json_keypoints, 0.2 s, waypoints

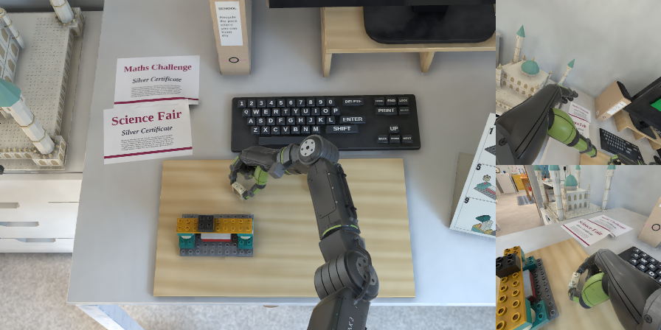R 556 -91 43, -41 43 -81, 73 69 0, 14, tips 15 26 124, 16 68 125, 7 43 72, -10 40 63, -21 40 57. L 498 328 391, 40 -83 -38, -89 -45 6, 96, tips 15 12 123, 21 -106 124, 4 -106 125, -13 -107 122, -28 -104 102. Base. Camera 5 -183 1395, 41 5 -91, 2 -100 -5
{"right": {"points": [604.9, -143.1, 139.5, 543.6, -103.2, 42.8, 568.5, -79.5, 42.9], "thumb": [15.3, 26.2, 124.2], "index": [15.8, 67.8, 125.0], "middle": [6.5, 43.4, 71.5], "ring": [-9.6, 40.5, 63.4], "little": [-21.3, 39.5, 57.0]}, "left": {"points": [449.9, 427.7, 436.9, 446.0, 301.5, 394.1, 549.3, 354.0, 387.4], "thumb": [15.0, 12.0, 123.1], "index": [21.1, -105.6, 124.2], "middle": [4.0, -106.2, 125.3], "ring": [-12.6, -106.9, 121.5], "little": [-28.1, -104.4, 102.2]}, "base": [0.0, 0.0, 0.000]}

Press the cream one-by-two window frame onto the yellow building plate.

{"right": {"points": [603.3, -143.8, 149.3, 547.9, -98.1, 52.6, 562.7, -84.5, 52.6], "thumb": [16.2, 40.2, 121.2], "index": [16.8, 53.8, 122.0], "middle": [6.5, 43.5, 68.5], "ring": [-9.6, 40.5, 60.4], "little": [-20.3, 40.5, 55.0]}, "left": {"points": [449.6, 427.6, 437.0, 445.8, 301.5, 394.2, 549.1, 353.9, 387.7]}, "base": [0.1, 0.0, 0.000]}
